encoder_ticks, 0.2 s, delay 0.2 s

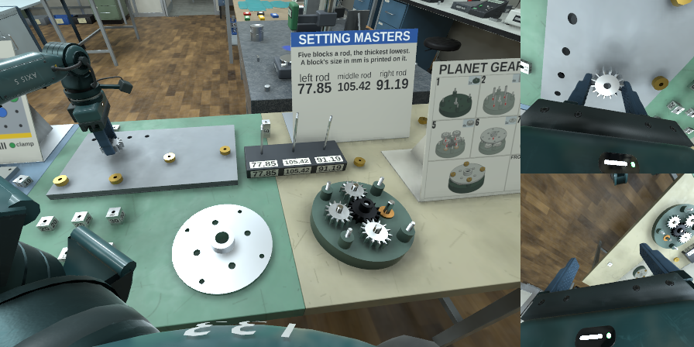R joints -16 134 39 100 -46 96 -146, 382 -291 334, 0 0 -100, 0 100 0, 110. L joints 102 89 -106 72 -88 87 -59, 355 643 59, 0 -1 -100, -66 -75 1, 54. Torso joints 372. Base. Head 30 43. Camera 101 43 445, 63 37 -69, 51 -86 0
1867,3572,2487,3184,1528,3137,382,110,3208,3062,843,2868,1048,3034,1381,54,372,0,0,2048,2395,2541

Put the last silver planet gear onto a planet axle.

1867,3572,2486,3185,1528,3137,382,110,3244,3080,926,3054,1029,3149,1550,44,372,0,0,2048,2394,2540
